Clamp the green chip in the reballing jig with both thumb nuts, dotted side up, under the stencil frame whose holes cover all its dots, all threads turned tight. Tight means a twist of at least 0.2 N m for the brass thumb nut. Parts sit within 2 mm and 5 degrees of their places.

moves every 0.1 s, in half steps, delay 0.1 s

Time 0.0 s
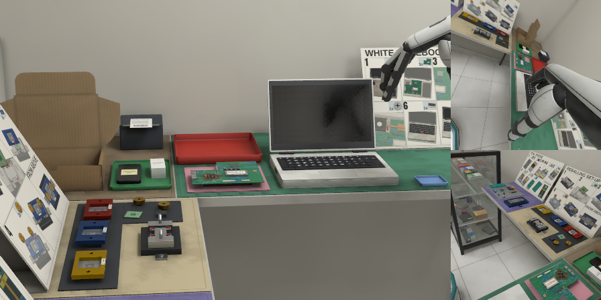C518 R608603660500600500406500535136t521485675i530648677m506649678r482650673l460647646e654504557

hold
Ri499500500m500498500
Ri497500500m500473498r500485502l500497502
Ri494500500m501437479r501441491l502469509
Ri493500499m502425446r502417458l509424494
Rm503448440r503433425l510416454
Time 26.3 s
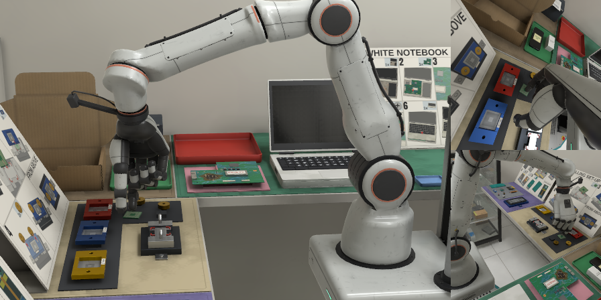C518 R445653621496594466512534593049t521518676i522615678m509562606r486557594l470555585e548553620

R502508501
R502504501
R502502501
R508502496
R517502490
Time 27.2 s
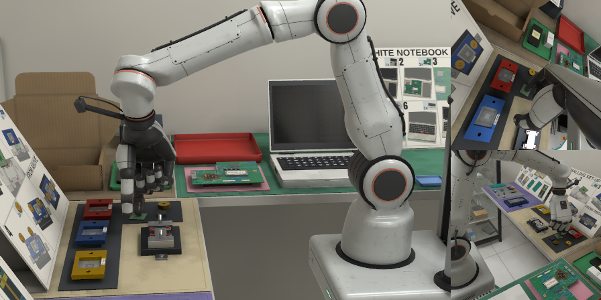C518 R449655619495594467512534593048t521518676i522613678m509562606r486557594l470555585e551552620

R507474518521500496500t500504497i500493489
R508478533538500493500t501509489i502487479
R506486535543500492500t502512479i503489482
R504490531539500494500t500505487i502492491
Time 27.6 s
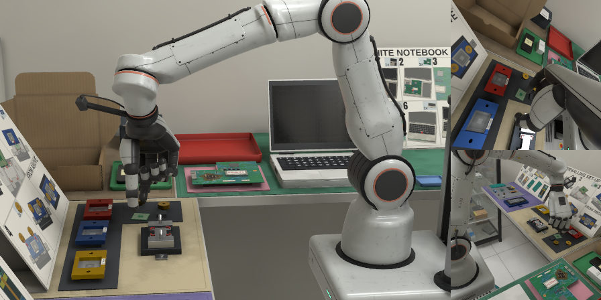C518 R451651624498598482513518598038t522524672i522604665m509562606r486557594l470555585e551552618

R503494520525500496500t500502491i500497498
R501498508t501506496i500497500
R502500504503500500500t501507496i499502501m500500499r500500499l500500499
Rt501511497i500496499m500500496r500500496l500500497
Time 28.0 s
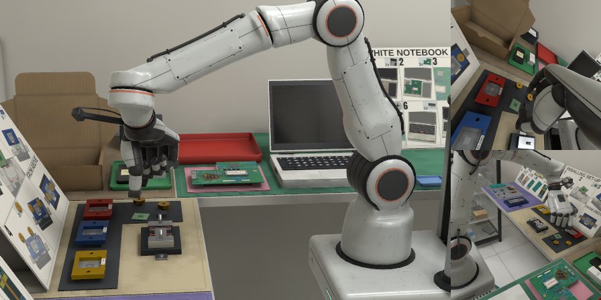C518 R452650629500600501513499599026t523532656i524597656m509562606r486557594l470555585e548553616

Rt500501500i500499500m500500501r499500500l500500501
R502508501t501501500i501496499m500500501r500500501l500500501
R502524501t500497501i500501500m500500502r500500502
R500538503500498500500
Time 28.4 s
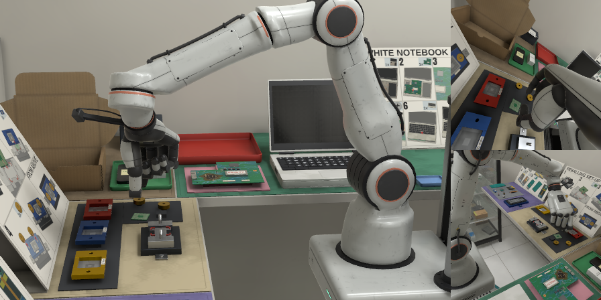C518 R452650629500600502512498599019t524539654i524595656m509561605r486557593l470555584e548553616

R498544503
R500544503
R502538501
R502526501
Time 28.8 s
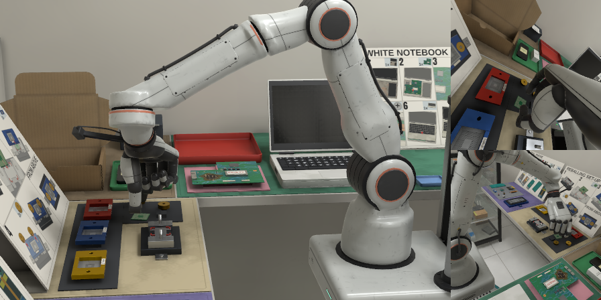C518 R451660630501600502512498599021t524537655i524596656m509562605r486557594l470555585e545555615

R502518501
R502510501
R502506501
R502504501
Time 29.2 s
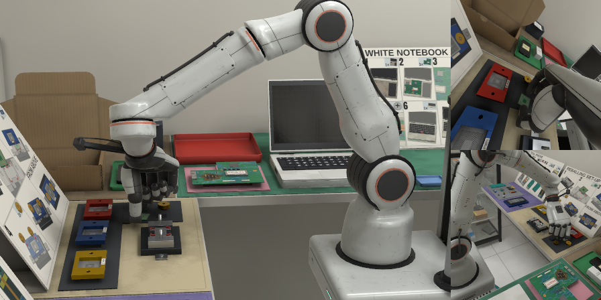C518 R451665630500600502512498599021t524537655i524596656m509562605r486557594l470555585e543555615

hold
hold
Rt501505500i500497500
Rt500506500i500496500
Rt500505500i500496501
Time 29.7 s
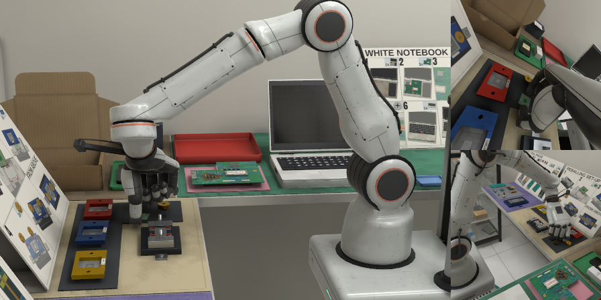C518 R451665630500600502512498599019t524538655i524596656m509562605r486557594l470555585e543556615

Rt500502500i500496501
Rt500496500i500500501
R501502498t500499499i500498499m500500499r500500499l501500499
Rt501504498i501495498m500500496r500500496l501501496
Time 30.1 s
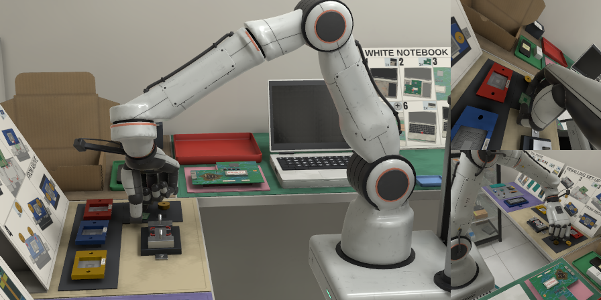C518 R451665630500600502512498599014t524542655i524592657m509561605r486557594l470555585e543556615

Rt501506498i501493498m500500495r500500496
R502500501m500500495r500500496l501501496
Rm500500495r500500496l501501497
Rt500506498m500500496r500501496l501501497
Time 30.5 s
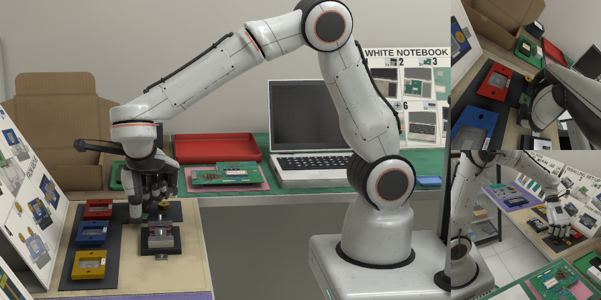C518 R451665630500600502512498599014t524541654i525591656m509562600r486557589l470557580e543556615

Rm500500496r500501496l500501497
Rm500500496r500501496l500500497
Rm500500496r499501496l500501497
Rm500501496r499501496l500501497
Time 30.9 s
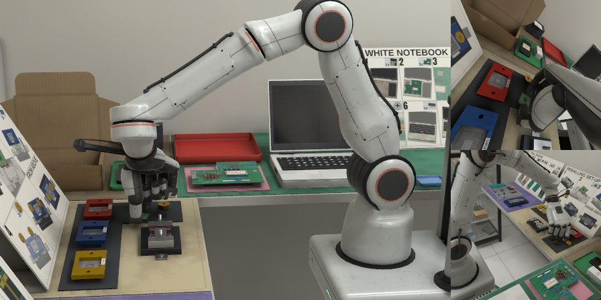C518 R451665630500600502512498599014t524541654i525591656m509562594r486558584l470558576e543556615

R502498501
R502492501m500502498r500502498l500501498
R502482501
R502466501
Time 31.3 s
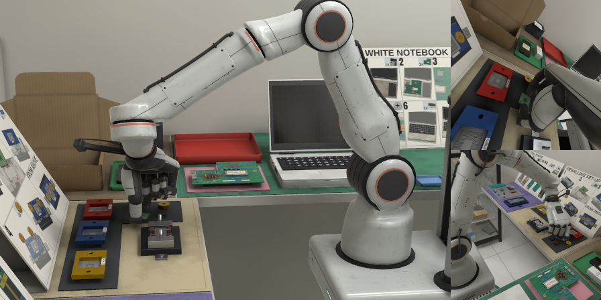C518 R451665630500600502512498599015t524541654i524591656m509563590r486559580l469559573e543555615

R502454497500494500500
R508446483500470500500
R514444471500446500500
R519462462500432500500
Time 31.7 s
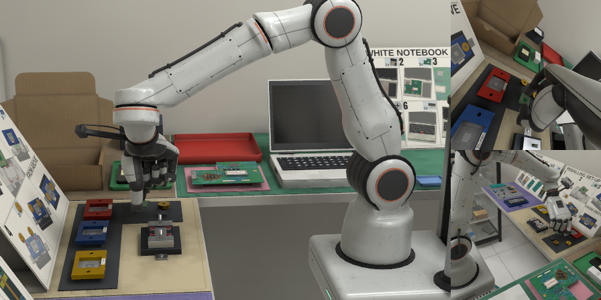C518 R452656628500600501502498600015t524541654i524591657m509564589r486560580l469560572e550553616

R518484459500426500500
R520496457500424500500
R520496457499424502500
R520498457497424500500
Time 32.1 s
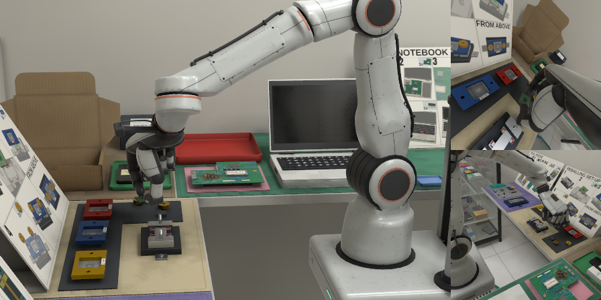C518 R455651619500600502450498586015t524541654i524591657m509564589r486560580l469560572e568548619

R518498459497424500500
R518498459496426502500
R519498462496428502500
R515500466497438500500
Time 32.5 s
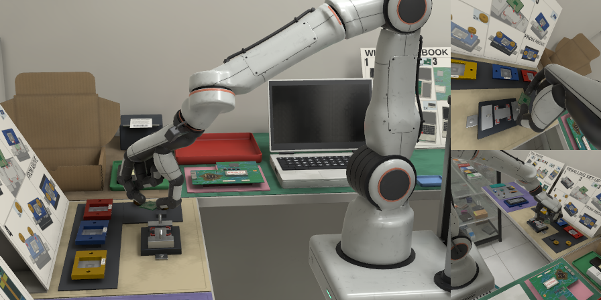C518 R459651610500600502411499545015t524541654i524591657m509564589r486560580l469560572e584548624

R512500471497450500500
R512500474496456502500
R513506472496462502500
R513514470497470500500
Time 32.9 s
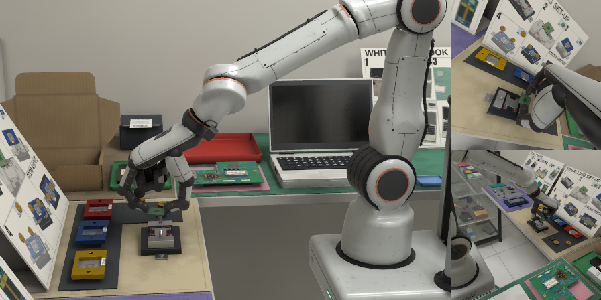C518 R462651603499600502400499505015t524541654i524591657m509564589r486560580l469560572e590548625

R508514476496482499500
R503506490
hold
hold
